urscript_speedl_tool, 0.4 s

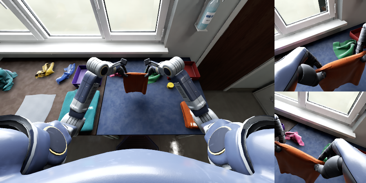R 59 494 406, -38 92 0, -1 0 100, 0, tips 15 35 124, 17 52 126, 6 45 63, -10 43 56, -22 42 51. L -69 495 406, 39 92 0, 0 0 -100, 0, tips 16 -38 124, 16 -55 126, 7 -45 63, -10 -43 56, -22 -42 51. Base. Head 0 60. Camera 776, 0 87 49, 100 0 0

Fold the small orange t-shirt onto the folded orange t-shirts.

speedl(in_tool([-0.003, -0.001, -0.002, 0.00, 0.00, 0.00]), a=5) # right
rq_move(255) # right
set_thumb([0.000, 0.000, 0.000]) # right
set_index([0.000, 0.000, 0.000]) # right
set_middle([0.000, 0.000, 0.000]) # right
set_ring([0.000, 0.000, 0.000]) # right
set_little([0.000, 0.000, 0.000]) # right
speedl(in_tool([0.004, 0.001, 0.001, 0.00, 0.00, 0.00]), a=5) # left
rq_move(255) # left
set_thumb([0.000, 0.000, 0.000]) # left
set_index([0.000, 0.000, 0.000]) # left
set_middle([0.000, 0.000, 0.000]) # left
set_ring([0.000, 0.000, 0.000]) # left
set_little([0.000, 0.000, 0.000]) # left
set_base([-0.036, -0.154, 0.001])
set_head([0.00, 0.00])
